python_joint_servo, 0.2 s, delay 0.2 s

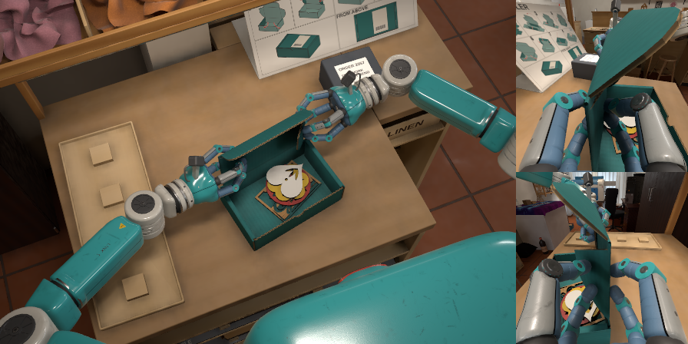R joints 50 34 -44 74 133 -61 55, 505 -40 144, -11 98 -18, 71 -5 -71, 33, tips 0 -26 122, 20 0 120, 0 21 121, -17 0 121. L joints 48 62 -64 107 -17 17 -141, 474 104 143, 31 -93 -18, -63 -34 70, 12, tips 0 10 118, 15 0 119, 0 -16 120, -11 0 119. Torso joints 467. Base. Camera -56 225 1168, 43 -13 -89, -33 -94 -2
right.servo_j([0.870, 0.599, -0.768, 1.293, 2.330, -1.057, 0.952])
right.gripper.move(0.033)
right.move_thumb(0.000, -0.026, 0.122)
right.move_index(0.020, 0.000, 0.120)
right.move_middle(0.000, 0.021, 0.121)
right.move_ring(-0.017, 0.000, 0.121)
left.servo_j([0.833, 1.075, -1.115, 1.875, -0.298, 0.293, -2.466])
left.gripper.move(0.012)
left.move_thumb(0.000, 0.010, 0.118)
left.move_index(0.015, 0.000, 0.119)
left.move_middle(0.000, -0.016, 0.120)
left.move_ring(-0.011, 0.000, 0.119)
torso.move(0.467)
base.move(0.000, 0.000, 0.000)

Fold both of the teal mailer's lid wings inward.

right.servo_j([0.868, 0.600, -0.768, 1.296, 2.329, -1.055, 0.952])
right.gripper.move(0.055)
right.move_thumb(0.000, -0.033, 0.123)
right.move_index(0.032, 0.000, 0.123)
right.move_middle(0.000, 0.035, 0.123)
right.move_ring(-0.033, 0.000, 0.123)
left.servo_j([0.831, 1.076, -1.113, 1.881, -0.298, 0.284, -2.466])
left.gripper.move(0.000)
left.move_thumb(0.000, 0.004, 0.114)
left.move_index(-0.001, 0.000, 0.110)
left.move_middle(0.000, 0.000, 0.111)
left.move_ring(0.005, 0.000, 0.108)
